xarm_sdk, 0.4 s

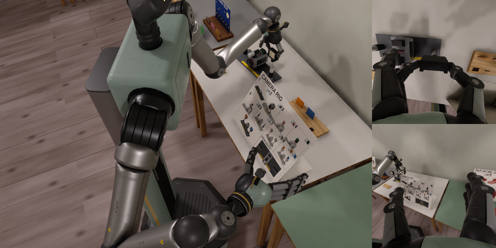R 418 -239 1309, 55 80 -23, 82 -57 0, 126, tips 0 -75 145, 23 74 147, 0 74 147, -23 74 147. L 448 626 983, 14 12 -98, 62 -78 -1, 51, tips 0 35 144, 23 -78 145, 0 -33 146, -23 -80 145. Base. Camera 329 -685 2082, -18 58 -79, 98 16 -11
right.set_servo_cartesian([417.9, -238.8, 1309.2, -178.9, -76.9, 54.3])
right.set_gripper_position(850)
right.move_thumb(0.0, -75.3, 145.1)
right.move_index(23.0, 73.6, 146.7)
right.move_middle(0.0, 73.6, 146.7)
right.move_ring(-23.0, 73.6, 146.7)
left.set_servo_cartesian([448.4, 625.8, 982.6, -179.5, -10.6, 38.4])
left.set_gripper_position(342)
left.move_thumb(0.0, 35.3, 144.2)
left.move_index(23.0, -77.7, 145.4)
left.move_middle(0.0, -33.1, 146.1)
left.move_ring(-23.0, -80.3, 144.6)
base.move(0.0, 0.0, 0.0)

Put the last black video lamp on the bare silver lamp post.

right.set_servo_cartesian([418.0, -238.8, 1309.1, -178.9, -77.0, 54.3])
left.set_servo_cartesian([449.1, 625.8, 974.9, -179.1, -10.3, 38.3])
left.set_gripper_position(244)
left.move_thumb(0.0, 0.0, 131.5)
left.move_index(23.0, -77.6, 145.4)
left.move_middle(0.0, 16.1, 122.1)
left.move_ring(-23.0, -80.2, 144.7)
base.move(0.1, -0.1, 0.0)
